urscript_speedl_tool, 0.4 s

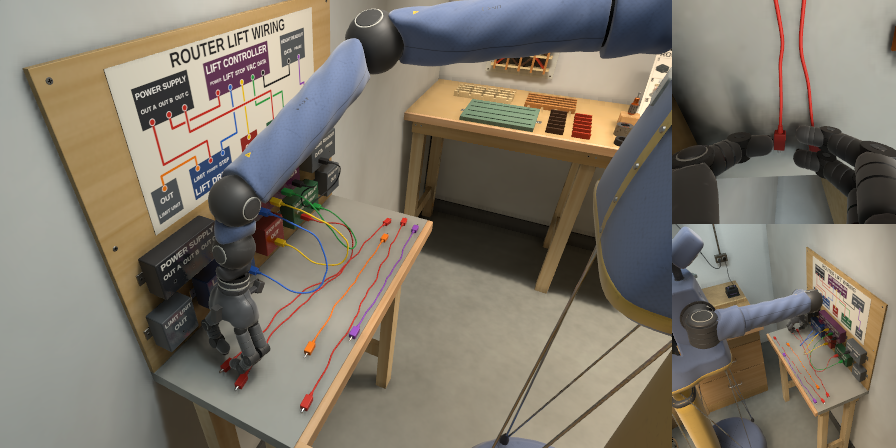R -220 744 563, -12 98 -16, 81 1 -58, 24, tips 0 -24 159, 15 23 160, -15 22 160. Base. Camera 768, 0 58 81, 100 0 0

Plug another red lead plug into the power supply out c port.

speedl(in_tool([0.010, -0.011, 0.041, 0.00, 0.00, 0.00]), a=5)
rq_move(215)
set_thumb([0.000, 0.000, 0.000])
set_index([0.000, 0.000, 0.000])
set_middle([0.000, 0.000, 0.000])
set_base([0.000, 0.000, 0.000])
